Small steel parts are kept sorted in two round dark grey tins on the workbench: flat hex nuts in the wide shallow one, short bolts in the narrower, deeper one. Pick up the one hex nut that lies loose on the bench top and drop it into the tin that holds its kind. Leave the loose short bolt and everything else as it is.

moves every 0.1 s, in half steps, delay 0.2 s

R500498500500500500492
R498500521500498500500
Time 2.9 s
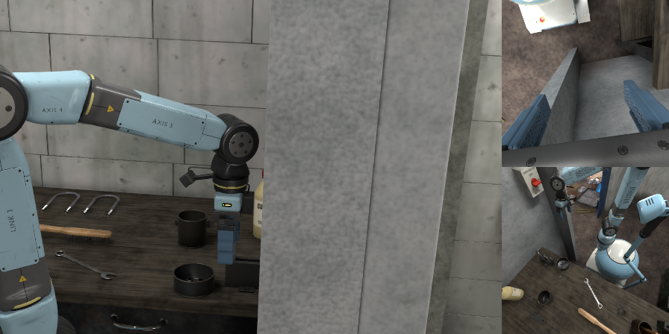C519 R495658573500600500510500600094e399572524

R497506553500496500483
R496512581500492500500
R496514596500492500492
R493514603500492500500
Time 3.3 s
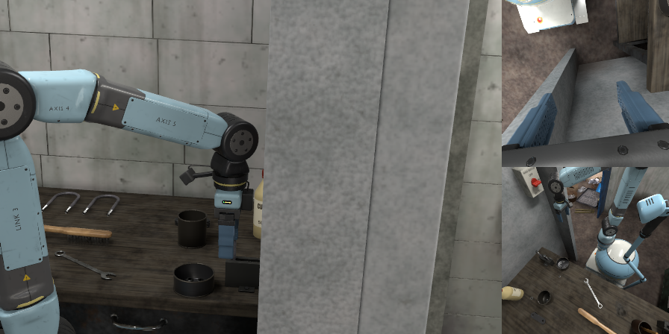C519 R494660581500600500508500600077e401571526

R494514606500492500491
R494514606502492501500
R495514604503492499492
R495514604501494498500
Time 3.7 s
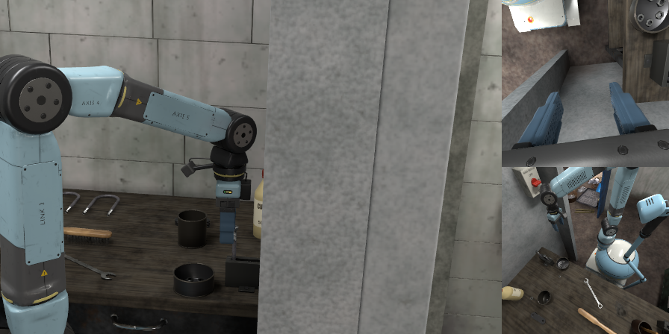C519 R493663603500600499501501600060e412571532

R494514606500494500492
R495516604502492501500
R493514603502492501500
R493514603502492501500
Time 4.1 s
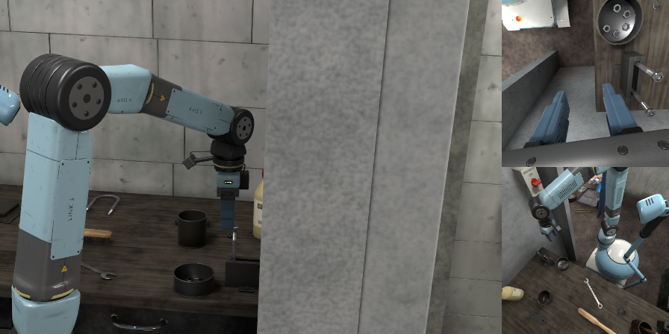C519 R492667626500600499496501600044e426572542

R495514604500492500500
R495514604501492498500
R494516606503492499500
R493514603502494501500
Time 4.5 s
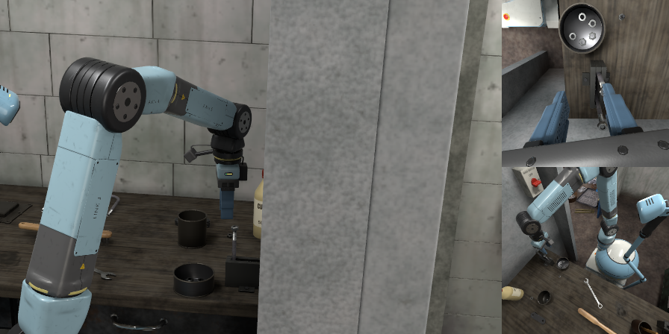C519 R491670649500600499490501600044e439576555

R495514604500494500500
R495514604501492498500
R495516604503492499500
R495516604502492501500
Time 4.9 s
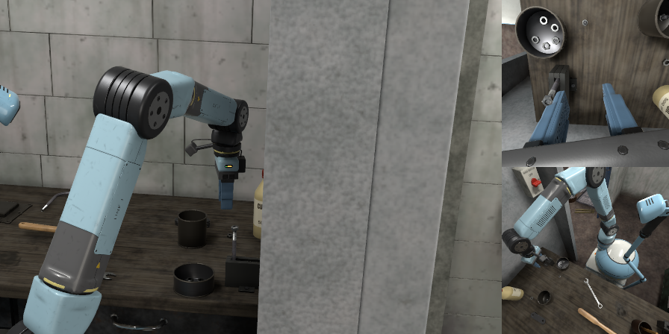C519 R490674671500600499485501599044e449583571

R496518602500492500500
R494526602500492500500
R493536597501492498500
R494550591503492499500
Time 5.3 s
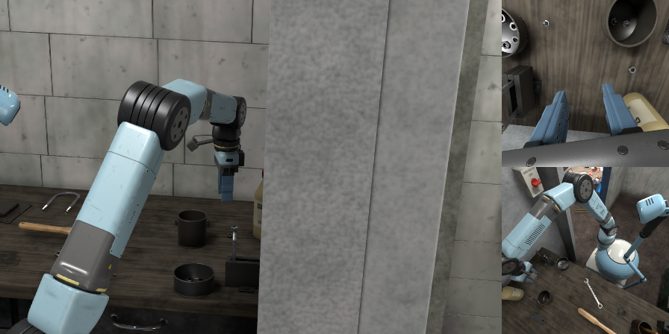C519 R489678694500600499479501598044e456594588

R496562581502494501500
R497576568500494500500
R497586553
R498582536503496499500
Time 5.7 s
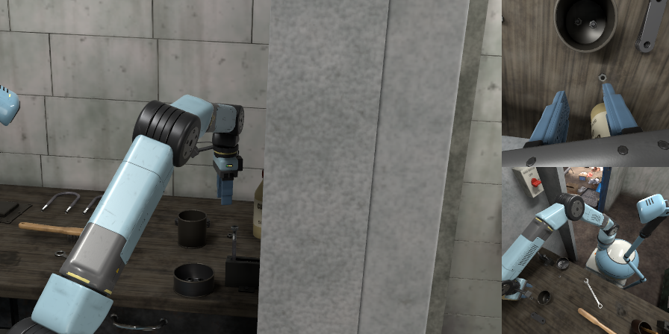C519 R488690713499600499474500597044e460608606

R500570522
R498544510
R498518504
hold
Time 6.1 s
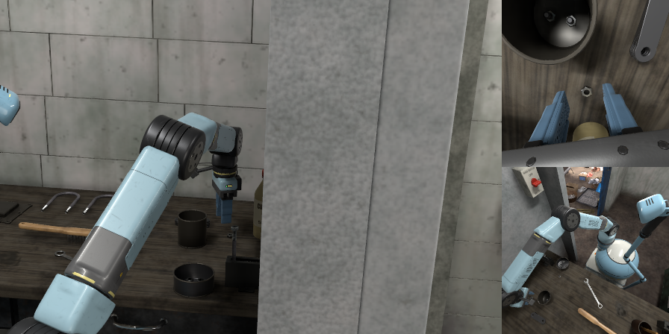C519 R488707720500600500472500596044e462619616

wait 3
R500496500
R498494499
hold
hold
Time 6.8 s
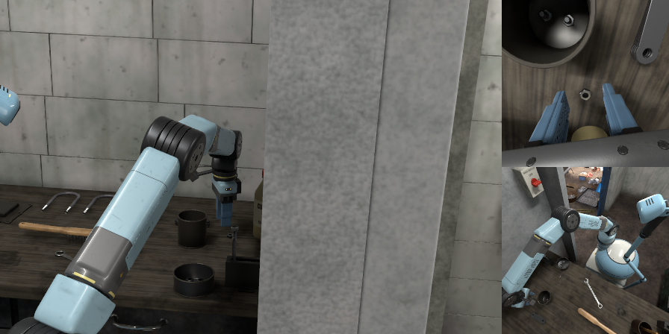C519 R488708720500600500472500596044e463620616

hold
R512514503
R524532504
R527540503
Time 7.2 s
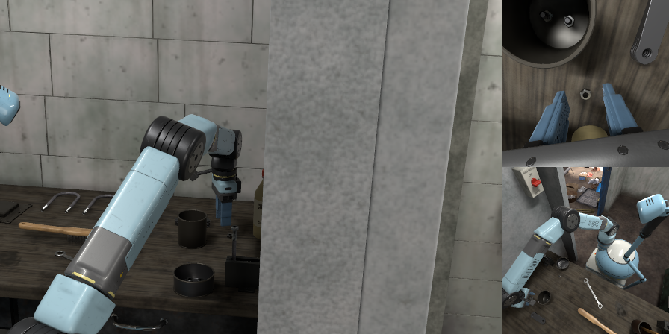C519 R488708720500600500472500596044e463619616

R517536501500500500488
R508534501
R502524501
R500512500
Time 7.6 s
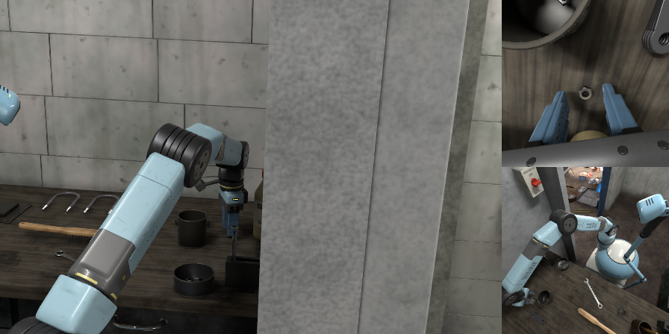C519 R493717721500600500472500596044e466624618

hold
hold
R498498499500500500468
hold
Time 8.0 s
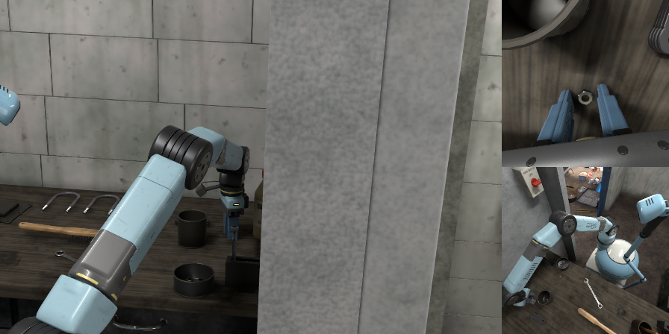C519 R493720721500600500472500596032e466625619

hold
hold
hold
hold
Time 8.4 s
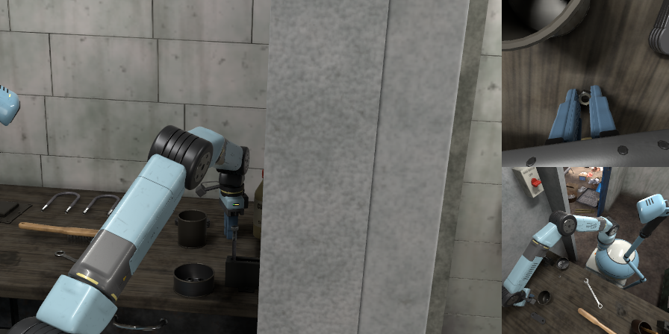C519 R493720721500600500472500596016e466625619

R495472487
R491446470
R485428448
R479430428
R473440410
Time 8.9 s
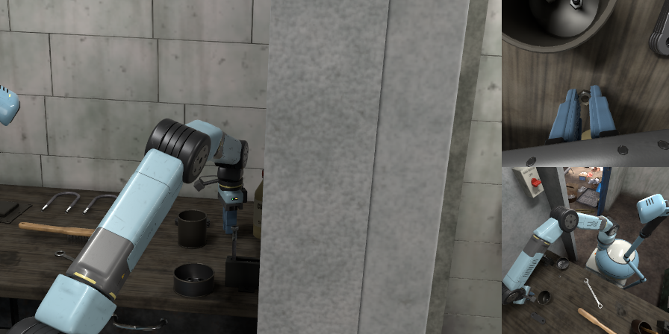C519 R492713717500600500472500596016e465621616

R471460401
R471472394
R469478393
R469480393
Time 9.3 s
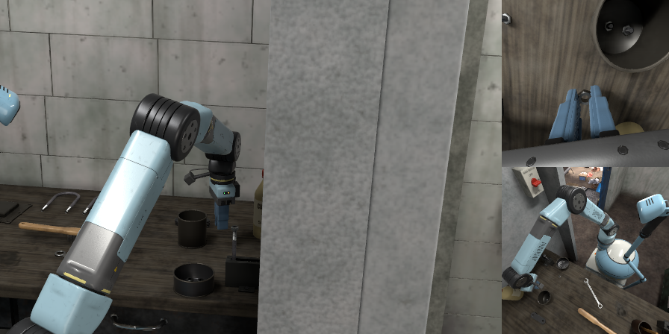C519 R486702697500600501472499596016e460603599

R469480393
R467480393
R469484393
R469496393
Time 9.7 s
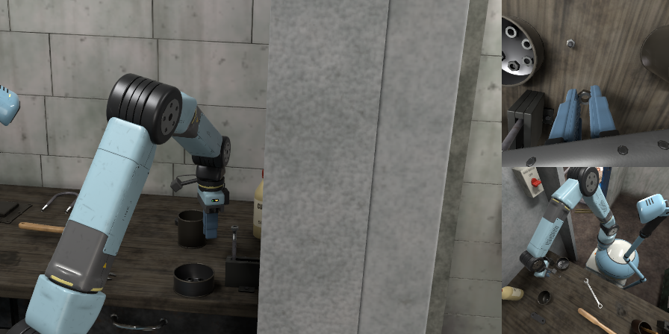C519 R480698673500600501472499596016e453589581

R472510397
R479526417
R488538443
R495528470
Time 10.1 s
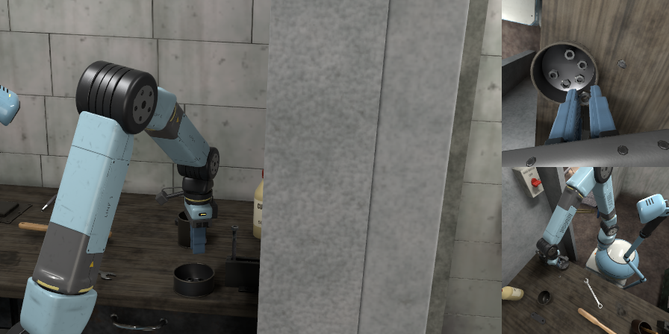C519 R473699651500600501472499596016e443579565

hold
hold
hold
R497516501
R498536499
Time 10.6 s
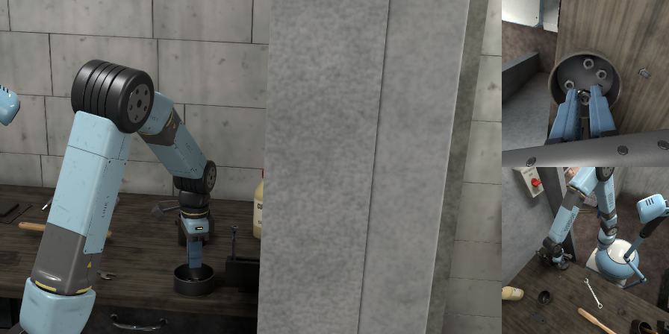C519 R472704645500600500472500596016e442578562

R498544499
R498538499
R498532499
R498522499500500500512
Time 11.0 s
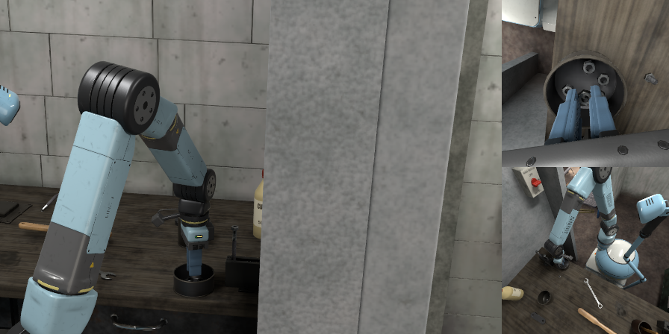C519 R472711645500600500472500596016e444580565

R498512499
hold
hold
hold
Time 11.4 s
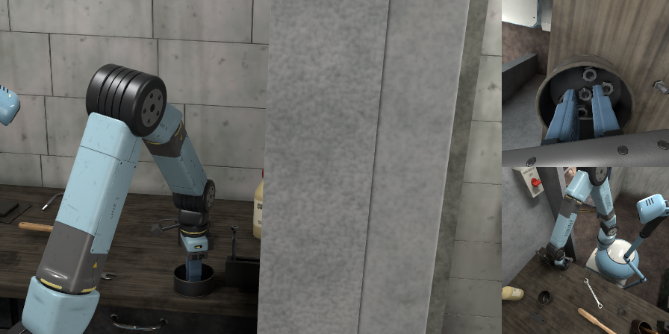C519 R472716645500600500472500596026e447581568

hold
R500460500
R500420500500500500540
R498396499500500500540
R499392502500500500540
